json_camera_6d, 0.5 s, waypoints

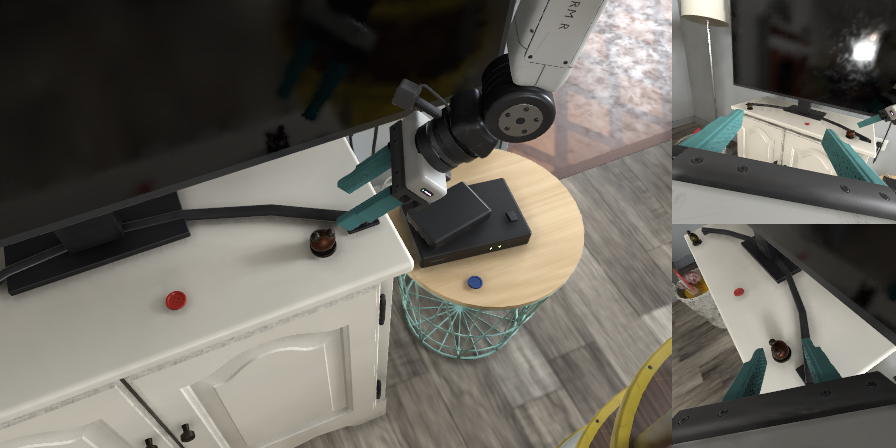R 18 -29 827, -68 41 60, 1 -82 58, 51. L 103 329 396, -78 -44 44, 62 -57 54, 110. Camera 1467, -4 -57 -82
{"right": {"position": [0.018, -0.029, 0.827], "rotation": [-0.731, -0.401, -0.552, 0.015, -0.818, 0.575], "gripper": 0.051}, "left": {"position": [0.103, 0.329, 0.396], "rotation": [-0.008, -0.692, -0.722, 0.622, -0.569, 0.538], "gripper": 0.110}}

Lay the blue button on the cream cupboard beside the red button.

{"right": {"position": [0.143, -0.036, 0.899], "rotation": [-0.730, -0.481, -0.486, 0.156, -0.809, 0.567], "gripper": 0.051}, "left": {"position": [0.103, 0.329, 0.396], "rotation": [-0.008, -0.692, -0.722, 0.622, -0.569, 0.538], "gripper": 0.110}}
